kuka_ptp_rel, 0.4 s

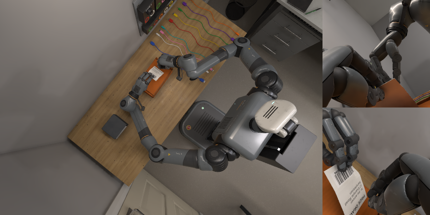R joints 42 43 -49 119 24 -75 63, 586 -34 972, 15 14 -98, 97 17 17, 0, tips 17 42 123, 24 53 124, 6 51 125, -13 52 121. L joints 52 46 -74 63 9 70 61, 601 54 966, -3 -88 -47, -6 47 -88, 0, tips 17 -42 123, 24 -53 125, 6 -55 124, -13 -52 119. Torso joints 637. Base. Camera 394 238 2068, 5 -7 -100, -81 -59 0

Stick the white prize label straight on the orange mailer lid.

R: PTP_REL {A1 0.55, A2 -5.52, A3 -4.64, A4 -4.78, A5 -5.31, A6 1.04, A7 2.45}
R: GRIP(0.5)
L: PTP_REL {A1 -0.34, A2 -1.51, A3 -1.91, A4 -5.55, A5 -0.86, A6 3.91, A7 -0.85}
